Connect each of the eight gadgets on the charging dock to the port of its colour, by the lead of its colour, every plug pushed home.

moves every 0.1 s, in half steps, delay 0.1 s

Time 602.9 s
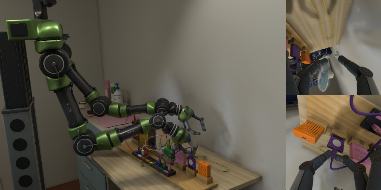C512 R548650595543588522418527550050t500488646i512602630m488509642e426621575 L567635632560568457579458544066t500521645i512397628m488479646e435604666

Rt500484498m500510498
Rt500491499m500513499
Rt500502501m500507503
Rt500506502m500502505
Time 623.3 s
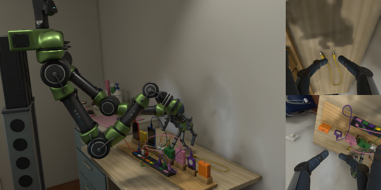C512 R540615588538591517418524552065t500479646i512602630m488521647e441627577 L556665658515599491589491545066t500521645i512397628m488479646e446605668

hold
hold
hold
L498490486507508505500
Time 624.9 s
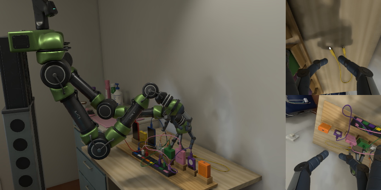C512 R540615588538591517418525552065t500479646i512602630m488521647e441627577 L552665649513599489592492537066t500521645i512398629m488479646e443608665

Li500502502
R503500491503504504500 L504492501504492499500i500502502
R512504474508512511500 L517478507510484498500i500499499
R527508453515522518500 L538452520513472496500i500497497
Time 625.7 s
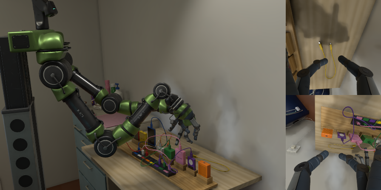C512 R549618575529592526430502571065t500479646i512602630m488521647e453621572 L563650655521598498576484563067t500521645i512396627m488479646e452597663

R552514422533544517500 L543378539463440476500i500501501
R550510425532546519500 L521376519458446477500
R546506425528546522500 L494380491457454485500
R541504432521544519500 L467396463461466496500
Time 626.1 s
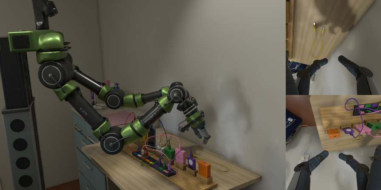C512 R558620562527589537452479585065t500479646i512602630m488521647e462614564 L569629659537592486549494587066t500521645i512396628m488479646e455594666

R533502442515538516500 L447420448471476507500
R525502455508530509500 L438446447480486513500
R517500469503520506500 L444468459488492514500
R511500480500512500500 L459484474494496511500
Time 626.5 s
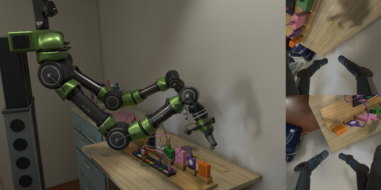C512 R563621553528588538471470591065t500479646i512602630m488521647e468609560 L560618651535591477538509592066t500521645i512397628m488479646e454596663

R505500491498506500500 L476494488497500509500
hold
hold
hold
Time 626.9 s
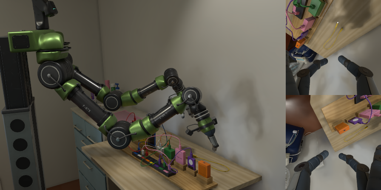C512 R564622551528589536474471592065t500479646i512602630m488521647e469608560 L557617649532592476538511592066t500521645i512397628m488479646e454596663

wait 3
R496496503
hold
hold
R496498503
hold
hold
B497501505
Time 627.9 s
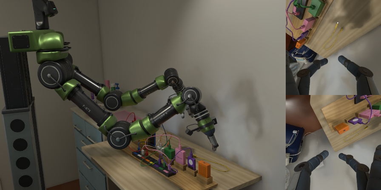C512 R564621552528589536474471592065t500479646i512602630m488521647e468608560 L557617649531592476538511592066t500521645i512397628m488479646e454595663

B487504518
B473507536
B462509551
B456510560
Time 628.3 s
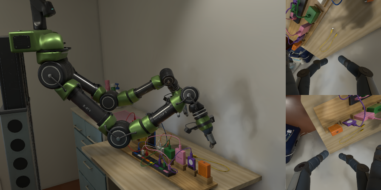C512 R560622570524589539465470589065t500479646i512602630m488521647e463609570 L545618666533592479529511595066t500521645i512397628m488479646e439596670

B455511560
B460510553
B471507540
B486503522
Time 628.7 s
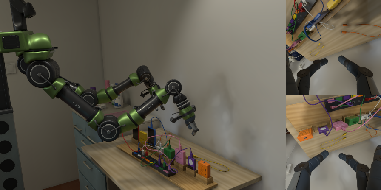C512 R546620600519589542452471583065t500479646i512602630m488521647e453608584 L516617692537592484514511598066t500521645i512397628m488479646e414595680

B500502513
B510506521
B518512539
B523516553
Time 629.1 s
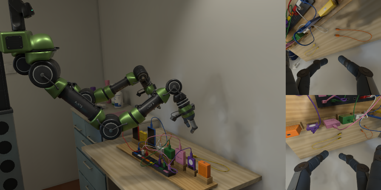C512 R551622616515588544446470579065t500479646i512602630m488521647e457608595 L514618706537592488507510599066t500521645i512397628m488479646e411595688

B525518560
B523518558
B520515549
B514510534
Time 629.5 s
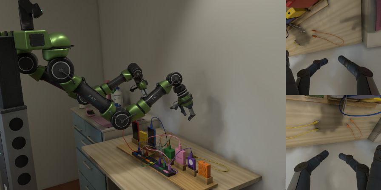C512 R552622664508589545434471569065t500479646i512602630m488521647e464608625 L501618747539592493491512599066t500521645i512397628m488479646e403596709

B506504516
hold
L498494493
hold
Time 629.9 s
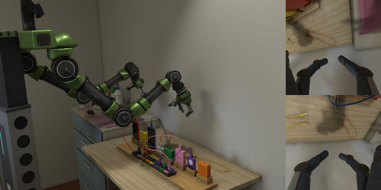C512 R552621669507589546432471567065t500479646i512602630m488521647e464608630 L498617751539592495488511599066t500521645i512397628m488479646e401596712

hold
hold
hold
hold
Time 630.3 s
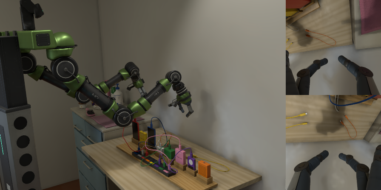C512 R552622670507589546432471567065t500479646i512602630m488521647e464608630 L498617752539592494488511599066t500521645i512397628m488479646e401595712

hold
hold
hold
hold
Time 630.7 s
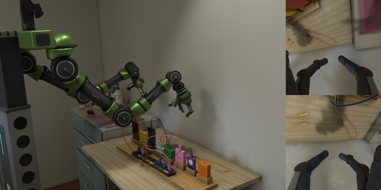C512 R552621670507589546432471567065t500479646i512602630m488521647e464608630 L498617751539592495488511599066t500521645i512397628m488479646e401595712

R506508502489510507500
R518522498476522513500
R531544484463536519500
R541566468459548519500
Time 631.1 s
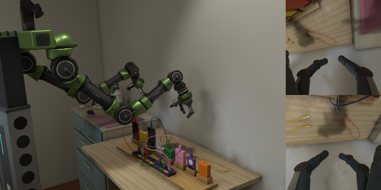C512 R555625669505593535441474577065t500479646i512602630m488521647e468604634 L498617751539592495488511599066t500521645i512397628m488479646e401595712

R540590459460558515500
R530608458464566506500
R502622454467570497500
R475626446468572488500
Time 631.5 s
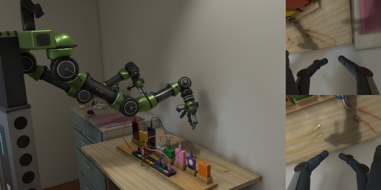C512 R561643661507599512475490596065t500479646i512602630m488521647e473597638 L498617751539592495488511599066t500521645i512397628m488479646e401595712

R455614437471566487500
R448596432476556491500
R455572441483540494500
R467554456488524498500
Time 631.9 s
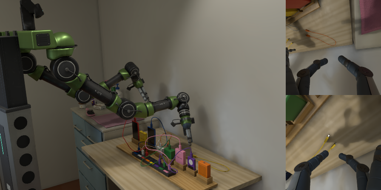C512 R554661650514599493510506599065t500479646i512602630m488521647e468602637 L498617751539592494488511599066t500521645i512397628m488479646e401595712

R481530476494512500500
R491512490
hold
hold
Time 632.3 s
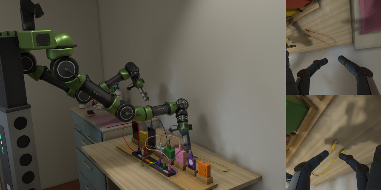C512 R552666647514599489515508599065t500479646i512602630m488521647e467604636 L498617751539592494488511599066t500521645i512397628m488479646e401595712

hold
R494516500
R491534501500502500500
R489546500
R489546500
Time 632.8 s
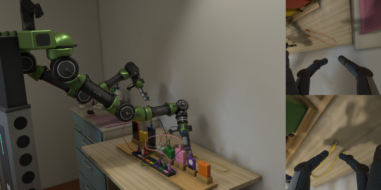C512 R551669647513599489515509598065t500479646i512602630m488521647e467603636 L498617751539592495488511599066t500521645i512397628m488479646e401595712

R492542499501502498500
R494536500
R496522501
hold
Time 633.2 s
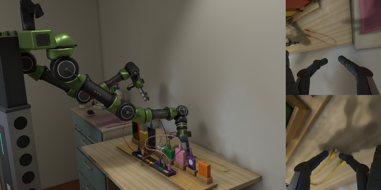C512 R550677647514598489517508598065t500479646i512602630m488521647e468602637 L498617751539592494488511599066t500521645i512397628m488479646e401595712

hold
R496500499m500502500
hold
Rm500504501
Rm500504501
Rt500513499m500495501
